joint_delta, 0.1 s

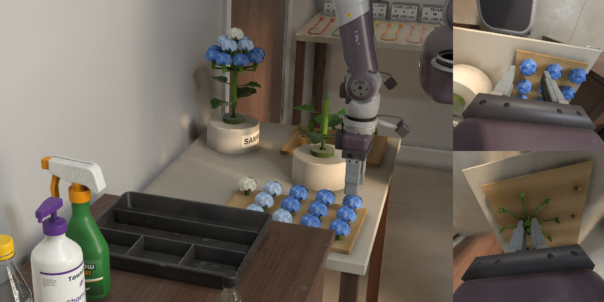R joints 16 45 44 100 1 -8 -17, 316 -261 780, -1 0 -100, 0 100 0, 15. L joints -3 24 68 101 0 -14 0, 253 178 803, 0 0 -100, 4 100 0, 54. Torso joints 771. Base. Camera 88 1640 1446, 28 -89 -37, -95 -30 2

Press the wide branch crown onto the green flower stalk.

R494421488562507531499485 B500500500
